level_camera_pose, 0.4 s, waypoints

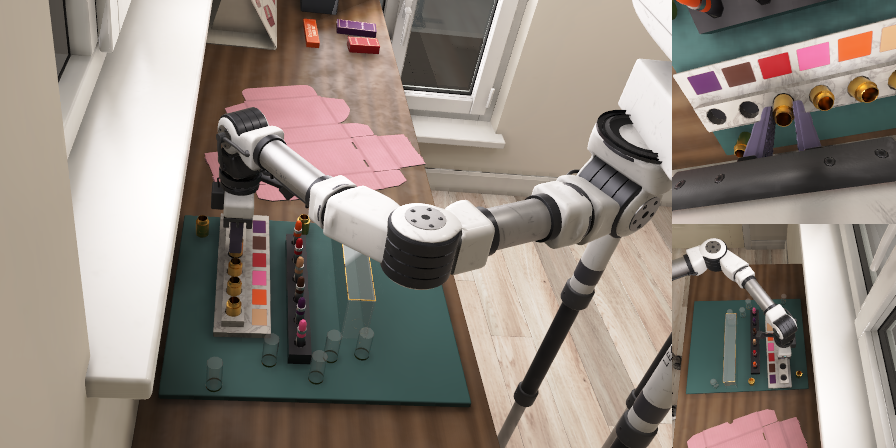R -61 852 970, -1 100 0, 8 0 -100, 22. Base. Camera 1723, 8 63 77, 99 -13 0
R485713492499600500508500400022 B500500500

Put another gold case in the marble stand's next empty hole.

R485717492499600500508500400000
